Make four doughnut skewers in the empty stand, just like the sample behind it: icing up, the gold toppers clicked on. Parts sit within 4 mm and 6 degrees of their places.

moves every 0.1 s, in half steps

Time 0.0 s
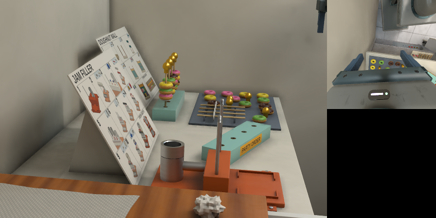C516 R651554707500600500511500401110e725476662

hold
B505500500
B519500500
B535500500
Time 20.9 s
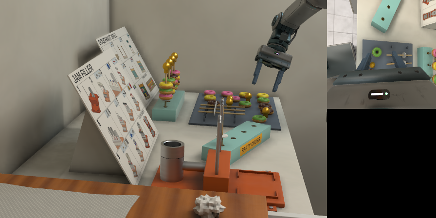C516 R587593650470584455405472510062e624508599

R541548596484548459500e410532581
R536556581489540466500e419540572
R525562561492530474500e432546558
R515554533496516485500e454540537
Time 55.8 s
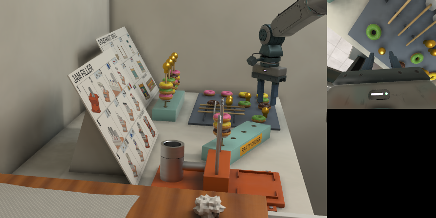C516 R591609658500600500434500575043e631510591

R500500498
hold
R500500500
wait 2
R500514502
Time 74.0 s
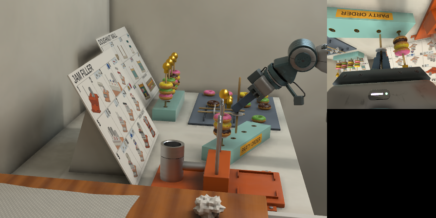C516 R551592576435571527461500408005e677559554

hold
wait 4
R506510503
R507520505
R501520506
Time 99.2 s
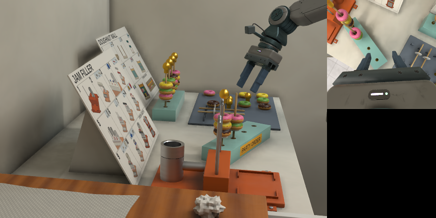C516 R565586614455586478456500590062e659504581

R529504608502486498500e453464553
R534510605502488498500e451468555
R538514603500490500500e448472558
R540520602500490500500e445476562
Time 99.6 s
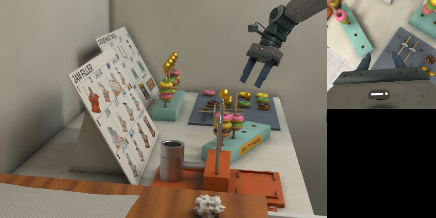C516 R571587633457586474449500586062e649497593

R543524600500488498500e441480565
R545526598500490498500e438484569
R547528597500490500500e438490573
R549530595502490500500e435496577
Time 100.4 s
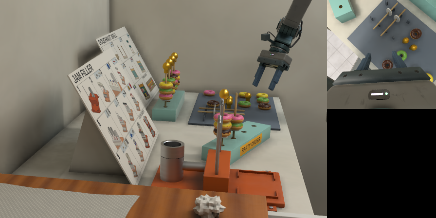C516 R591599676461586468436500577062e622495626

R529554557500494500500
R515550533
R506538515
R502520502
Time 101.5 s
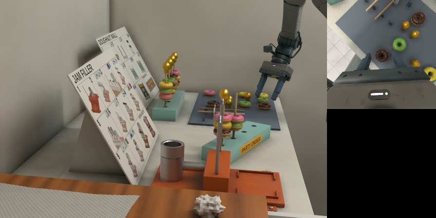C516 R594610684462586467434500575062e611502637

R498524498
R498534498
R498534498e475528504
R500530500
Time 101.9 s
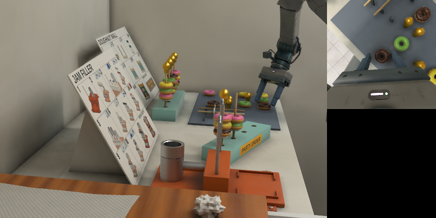C516 R594616684462586467434500575062e607507639

R500524500
R500514500
R500506500
hold
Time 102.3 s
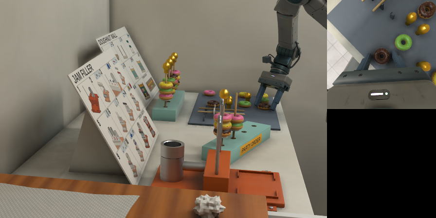C516 R594619684462586467434500575062e605509640

hold
R500500500502500500477
hold
hold
hold
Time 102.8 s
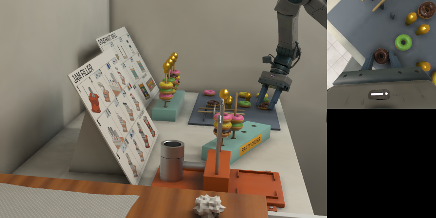C516 R594620684462587467434499575044e605509639

hold
hold
hold
R493488495
R484472485
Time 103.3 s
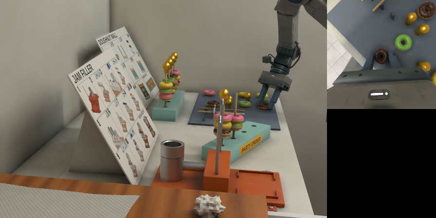C516 R594619684462587467434499575041e606509639

R473452467
R463440452498502500500e555452436
R460436433500506500500e571452422
R462440419500510500500e584452416
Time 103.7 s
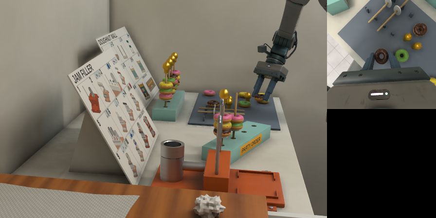C516 R587608674462587468435500576041e617500627

R470448408500512500500e592456418
R473454402500512500500e596466422
R475458401500514500500e599474427
R476458399498514502500e598482431
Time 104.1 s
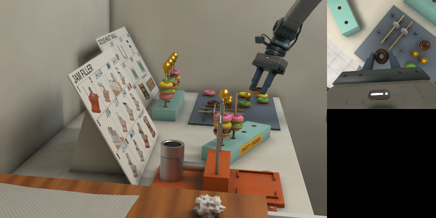C516 R582599657460587471441500581041e637492610

R476458399498514502500e594492434
R474460399500512500500e589502435
R474460399500512500500e585510437
R476458399500514502500e581518440
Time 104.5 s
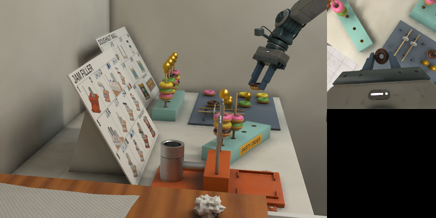C516 R576589633457587476451500587041e655492596

R475458401500514502500e574524443
R475460401500514500500e565530446
R476462399498514500500e555536450
R476464399498512500500e546538451
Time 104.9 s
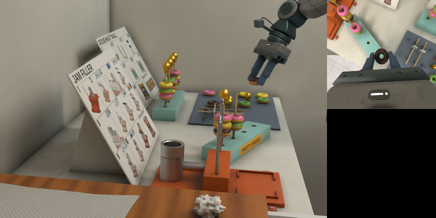C516 R572582615455587480459499591041e670498584

R476470397498512502500
R474478397500512500500
R475486401500510500500
R478494411500508500500
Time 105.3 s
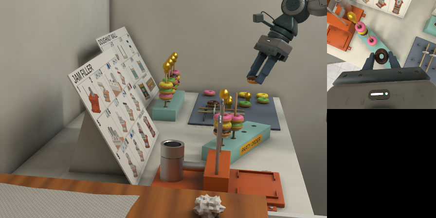C516 R566576591453587484468499595041e676507575

R484500435e506534473
R491500456498502502500
R495500479
hold
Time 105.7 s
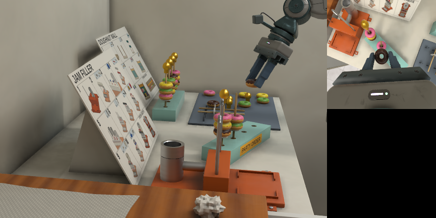C516 R564576581452586485470500595041e677512571

R500500502500500500500
hold
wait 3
R486500498
R471500493
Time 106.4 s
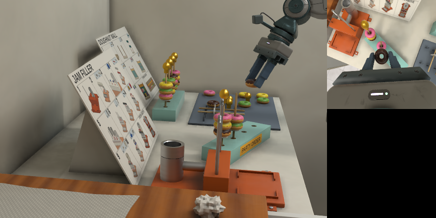C516 R564576581452586485470500595041e676512571

R455502489
R451502488
R459506489
R469510491
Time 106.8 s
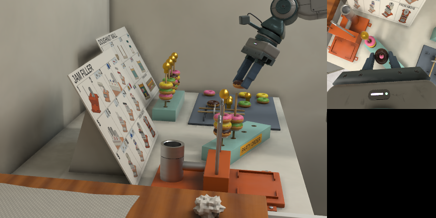C516 R554576578452587485470500595041e667514571

R485522494
R492532499e489518490
R498546500498500500500e492520489
R500556500496500501500e489516492
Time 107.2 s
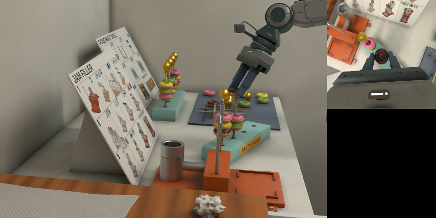C516 R552583578452587485470500595041e664518569

R500556500494500501500e491512494
R500548502
R500536500
R502526500
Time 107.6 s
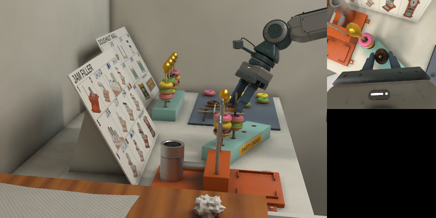C516 R551593577452586482470503595041e662520568

R502514500
R500506500498500500515
hold
R500498500500500500500
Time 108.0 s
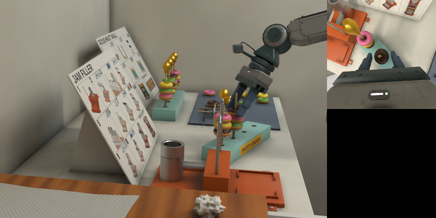C516 R552595577452586482470504595056e662520568

R500498500
hold
hold
R512488504
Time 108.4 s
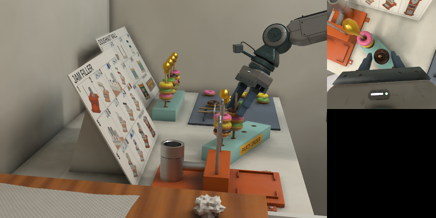C516 R552595577452586482470503595056e662520568

R522474512502500498500
R540458531505500497500
R546456554507500495500e536468514
R542472580507500493500e515470519
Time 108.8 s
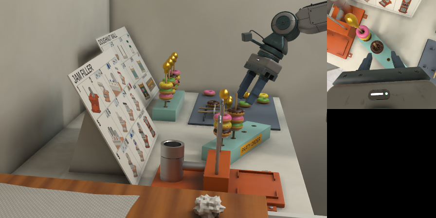C516 R559588583454587484470501595056e668515570

R530496602506502489487e486470524
R522512615504502486500e463470528
R520514617504500486500e454472531
R522514615504500486500e450476532
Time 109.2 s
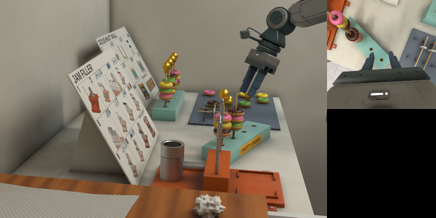C516 R564588606461591488470500596043e662509576

R522512613504500486500e446478534
R522512613504500486500e444482535
R522514615504500486500e439484537
R522514615504500488500e437488540
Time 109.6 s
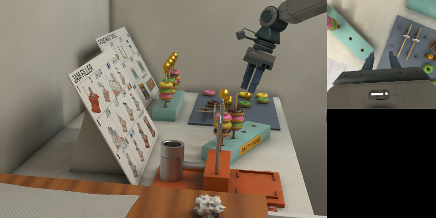C516 R569592632471595490470501595043e650504584

R522514615504500488500
R522514613506500487500
R520512613506500487500
R520512613504500486500e429504553
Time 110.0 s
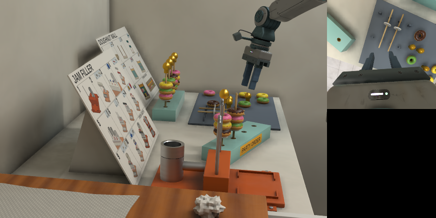C516 R573594653478597493470500595043e637502594

R522512615504502486500e426508557
R524514615504502486500e427512561
R522512613504500486500e433512566
R522512613504500486500e434518568
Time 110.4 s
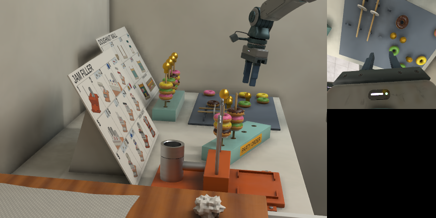C516 R578597680488599496470501595043e622504607

R522512613504500488500e436520571
R522514613504500488500
R523516611504500488500
R519530596506500489500
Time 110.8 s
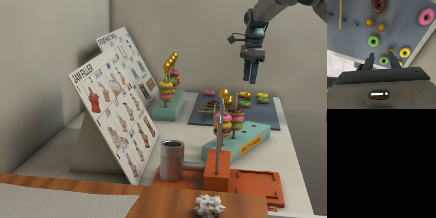C516 R583600703497600498471501596043e609509624

R514542575504500490500
R507544542
R503538519e479526515
R502522502502500500500
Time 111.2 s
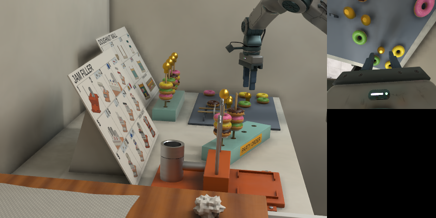C516 R584609711500600499470501596043e602515633

hold
hold
hold
hold
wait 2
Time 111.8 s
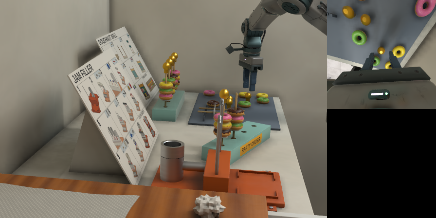C516 R584609711500600500470500595043e601516632

R500512500
R500526498
R500538498
R498540498
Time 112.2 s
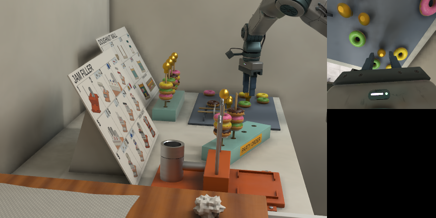C516 R584615711500600500470500596043e600518633

R498534500
R500526500
R500514500
R500506500
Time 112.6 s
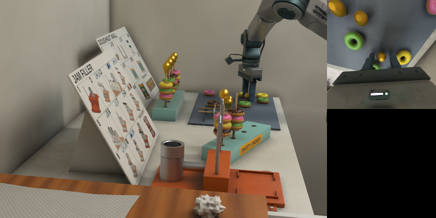C516 R584619711500600500470500596043e598520634

hold
hold
R500500500500500500460
R500500500500500500460
R500500500500500500462
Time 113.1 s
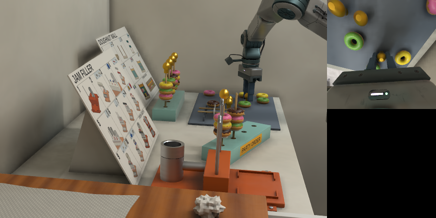C516 R584619711500600500470500596025e598521634

hold
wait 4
R490486496
R479472493
R465452478
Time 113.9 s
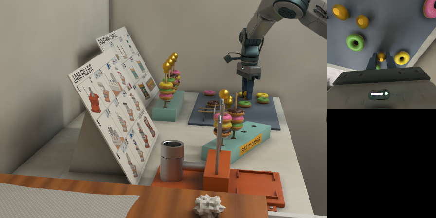C516 R582617710500600500470500595025e599520633

R455438462e519482458
R458436436500498500500e528480442
R467444416500496500500e538478429
R477454403500496502500e547476422
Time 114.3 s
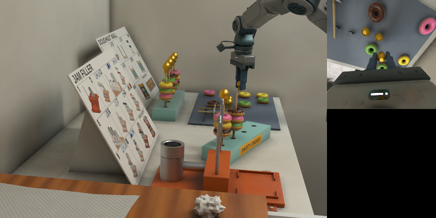C516 R574604698500600500469500595025e605515622

R484462396500496500500
R487466393500496500500
R487466393498496500500
R487466395498496500500e555490434
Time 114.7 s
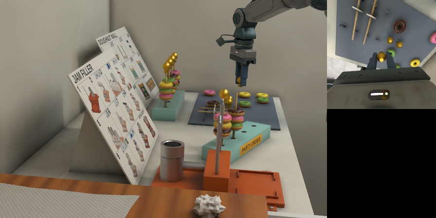C516 R571597676500600500466500594025e616511606

R487468395500496500500
R487466393500496500500
R487466393498494500500
R487466395e552500454
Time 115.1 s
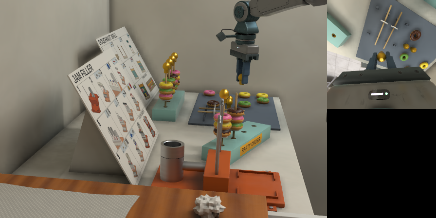C516 R568590654500600500463500593025e628509594

R487466395500496500500e550504453
R487466393500496500500e547504459
R487466393500494500500e544504467
R487466395e539506470
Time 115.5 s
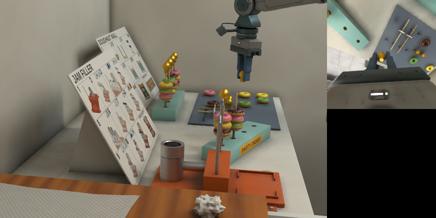C516 R565582631500600501460499592025e639510585

R487466393498496500500e534506475
R487468393498496500500e530508478
R487470395500494500500e526510480
R487474393e519512481
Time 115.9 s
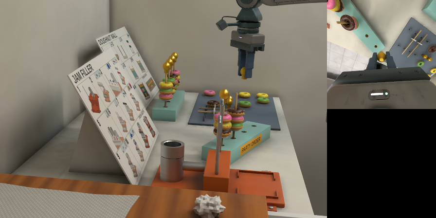C516 R563575609500600501457500590025e645512579

R487480391498496500500e513514482
R486486396498496500500e507518483
R487492407
R491496430500498502500
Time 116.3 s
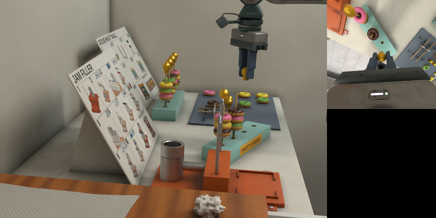C516 R560572587500600501455500589025e647516576

R495498455
R497500479498498500500
hold
hold
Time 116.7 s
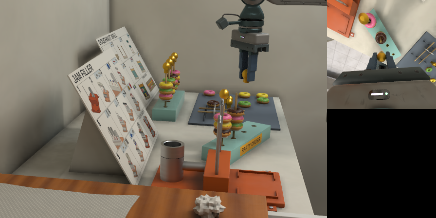C516 R559572581500600500454500589025e647517575

hold
hold
hold
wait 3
R492504497
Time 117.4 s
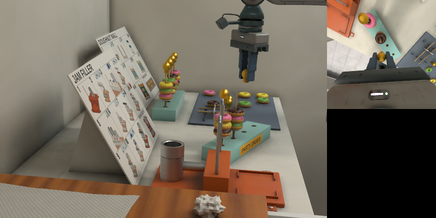C516 R559572581500600500454500589025e647517575

R485510494
R478516488
R474518486
R476516488
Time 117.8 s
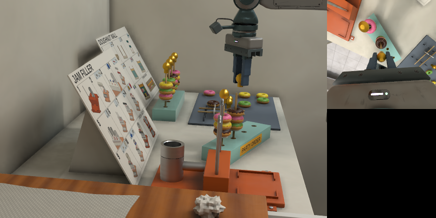C516 R555575579500600500454500589025e643519575

R481512491
R491512494
R498512498
R502512502
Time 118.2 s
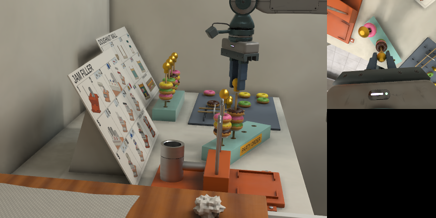C516 R553578578500600500454500589025e640521575

R504510503
R506510503
R506512501e506510491
R500512498
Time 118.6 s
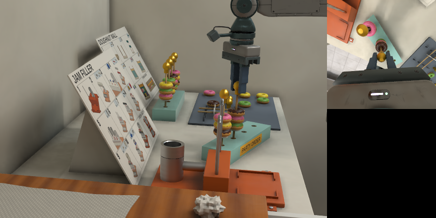C516 R554580578500600500454500589025e641522574

R495512493
R495512493
R497514495
R498516498
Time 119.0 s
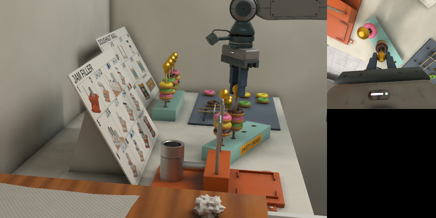C516 R553582577500600500454500589025e641524574

R500522500
R500526500
R500530498
hold
hold
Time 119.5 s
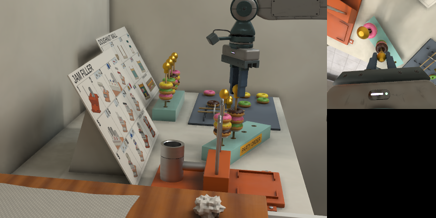C516 R553582577499600499454500589025e641524574

R496508497
R494490499
R496482499
R500478500
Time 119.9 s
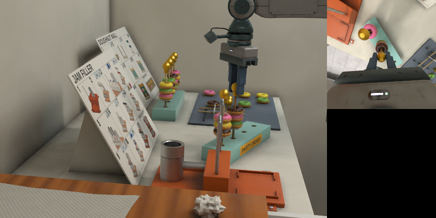C516 R552581577501600500454500589025e640523575

hold
R500496500
hold
hold
